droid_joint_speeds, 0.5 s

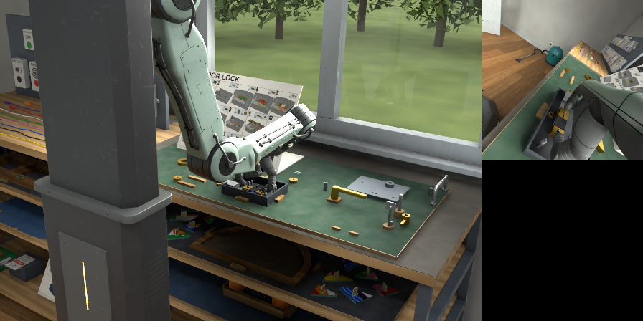R joints 9 13 86 38 -106 -88, 511 51 37, -8 1 -100, 1 100 1, 35, tips 20 19 134, 21 93 135, 9 54 76, -13 52 67. Torso joints 767. Base. Camera -800 -758 735, 78 51 -37, 55 -83 1

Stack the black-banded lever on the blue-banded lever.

[0.00, 0.02, 0.12, 0.03, -0.12, 0.10, 0.67, -0.001, -0.030, 0.015, -0.006, 0.031, 0.016, 0.000, 0.000, 0.002, 0.000, -0.002, 0.002, 0.000, 0.000, 0.000, 0.000]
